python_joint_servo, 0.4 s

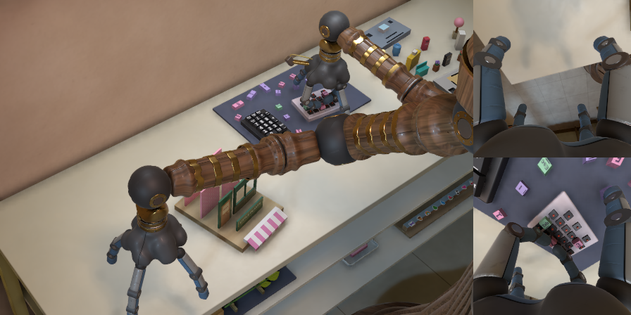R joints 74 4 -51 99 3 -101 101, 508 -450 40, 0 0 -100, -56 -83 0, 12, tips 0 -16 162, 124 0 173, 0 15 161, -129 0 171. L joints -42 45 87 98 -45 -98 39, 630 358 157, 0 0 -100, 0 -100 0, 195, tips 0 110 179, 110 0 179, 0 -110 179, -110 0 179. Torso joints 531. Base. Camera 151 1156 1469, 25 -65 -72, -92 -39 3
right.servo_j([1.299, 0.063, -0.884, 1.730, 0.051, -1.764, 1.754])
right.gripper.move(0.012)
right.move_thumb(0.000, -0.016, 0.162)
right.move_index(0.124, 0.000, 0.173)
right.move_middle(0.000, 0.015, 0.161)
right.move_ring(-0.129, 0.000, 0.171)
left.servo_j([-0.740, 0.787, 1.515, 1.707, -0.794, -1.705, 0.683])
left.gripper.move(0.195)
left.move_thumb(0.000, 0.110, 0.179)
left.move_index(0.110, 0.000, 0.179)
left.move_middle(0.000, -0.110, 0.179)
left.move_ring(-0.110, 0.000, 0.179)
torso.move(0.531)
base.move(0.000, 0.000, 0.000)

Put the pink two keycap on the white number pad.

right.servo_j([1.294, 0.064, -0.882, 1.751, 0.052, -1.786, 1.758])
right.gripper.move(0.017)
right.move_thumb(0.000, -0.019, 0.163)
right.move_index(0.142, 0.000, 0.161)
right.move_middle(0.000, 0.019, 0.163)
right.move_ring(-0.141, 0.000, 0.162)
